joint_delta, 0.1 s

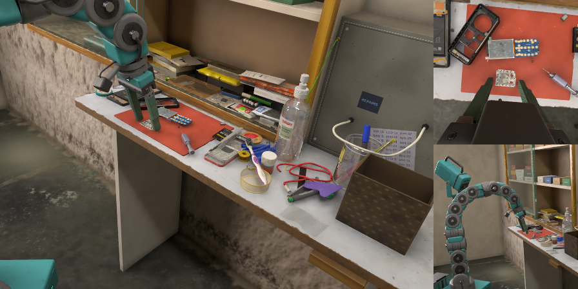R joints -35 -1 -6 21 14 28 -8, 364 306 18, 20 20 -96, 70 -71 0, 52. Torso joints 159. Camera 409 -440 415, 14 84 -52, 99 -10 11

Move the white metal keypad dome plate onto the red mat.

R500500500500500500500505
